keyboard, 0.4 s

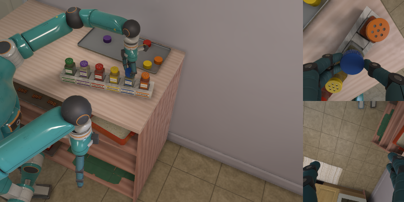R -134 797 440, 0 100 0, 5 0 100, 126, tips 0 -75 146, 12 74 147, -12 74 147. L -22 948 984, 0 100 0, 38 0 -93, 36, tips 0 25 145, 12 -28 147, -12 -27 146. Base. Camera 1947, 6 76 65, 100 -8 0

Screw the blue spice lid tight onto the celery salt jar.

L> a2 f1 e48 x15
